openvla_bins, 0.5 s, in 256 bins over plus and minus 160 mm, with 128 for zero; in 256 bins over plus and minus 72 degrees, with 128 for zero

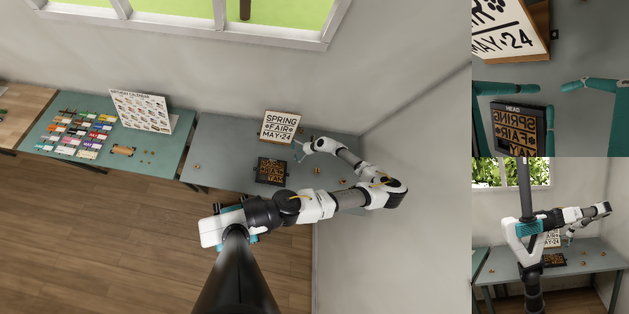R 428 -38 1162, -26 11 96, 67 73 10, 42, tips 0 -27 167, 24 14 167, -24 14 167. Base. Camera 1123, -1 -36 -93

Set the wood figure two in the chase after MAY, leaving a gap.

172 43 167 137 128 146 62 128 128 128 128 128 128 128 128 128 128 128 128
